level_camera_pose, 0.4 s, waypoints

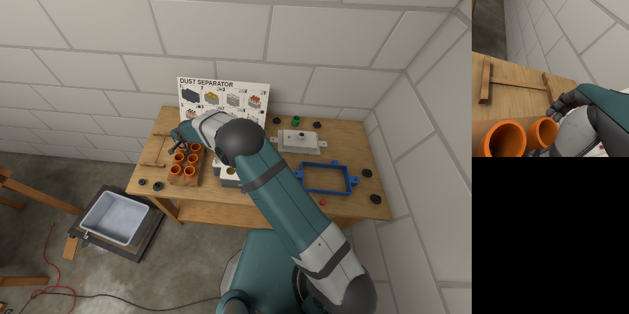R -249 740 516, 0 100 0, -63 0 78, 57, tips 15 10 124, 21 83 125, 4 83 125. Base. Head 21 58. Camera 826, 0 85 53, 100 0 0
R438685379500600500437500578057t500500500i500500500m500500500 B500500500 E500500

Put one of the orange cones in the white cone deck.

R438685379501600501438500578044t500507500i500493500m500494500 E499500
